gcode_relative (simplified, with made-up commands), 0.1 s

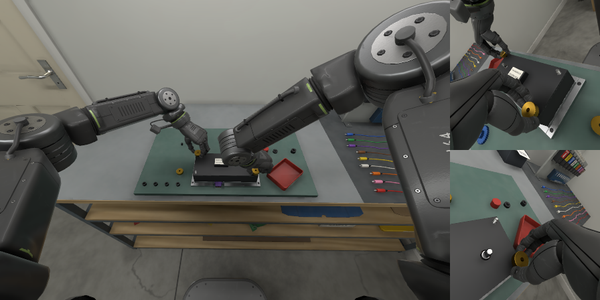R 456 -101 92, 1 0 -100, 46 -89 0, 21, tips 13 22 105, 20 55 106, 6 56 106, -9 34 55, -18 33 50. L 533 98 93, 0 0 -100, 39 92 0, 22, tips 13 -21 105, 20 -55 105, 6 -56 106, -8 -34 56, -18 -33 50. Base. Head 0 49. Camera 133 0 562, 66 0 -75, 0 -100 0

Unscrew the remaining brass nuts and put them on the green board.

T1 G91 G1 X0.0 Y0.0 Z0.0 A-0.1 B0.1 C10.2 S4.3
T1 M100 (thumb) 0.1 5.0 -2.0
T1 M100 (index) 0.0 -2.3 -1.0
T1 M100 (middle) -0.1 -3.4 -0.9
T1 M100 (ring) 0.1 -0.6 -2.1
T1 M100 (little) 0.0 0.0 -1.0
T2 G91 G1 X-0.3 Y0.8 Z0.2 A0.2 B-0.5 C10.1 S6.8
T2 M100 (thumb) -0.1 -3.0 0.1
T2 M100 (index) -0.9 -3.0 0.1
T2 M100 (middle) 0.1 2.5 -0.6
